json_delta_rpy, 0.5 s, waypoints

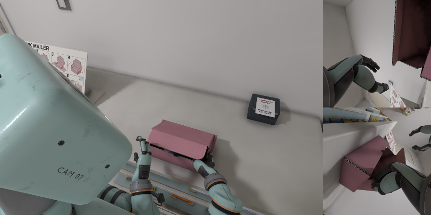R 469 -154 92, 98 -7 -19, 9 99 7, 0, tips 12 34 103, 17 43 103, 4 47 104. L 366 58 147, 68 70 -23, -45 16 -88, 45, tips 13 -11 105, 17 -68 105, 4 -69 105. Base. Camera 20 -184 691, 68 30 -67, 38 -92 -3

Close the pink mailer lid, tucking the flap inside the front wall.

{"right": {"position": {"x": 1.0, "y": -1.5, "z": -2.6}, "rotation": {"roll": -0.3, "pitch": 0.3, "yaw": -0.2}, "thumb": {"thumb_x": 5.0, "thumb_y": 19.0, "thumb_z": -8.0}, "index": {"index_x": -1.1, "index_y": -19.4, "index_z": -12.5}, "middle": {"middle_x": 0.1, "middle_y": -2.2, "middle_z": -0.4}}, "left": {"position": {"x": 26.8, "y": -75.4, "z": 27.2}, "rotation": {"roll": -27.7, "pitch": 18.8, "yaw": -14.7}, "grip": 0.55, "thumb": {"thumb_x": 0.1, "thumb_y": 0.3, "thumb_z": 0.1}, "index": {"index_x": 0.0, "index_y": -0.2, "index_z": 0.0}, "middle": {"middle_x": 0.0, "middle_y": 0.4, "middle_z": 0.1}}}
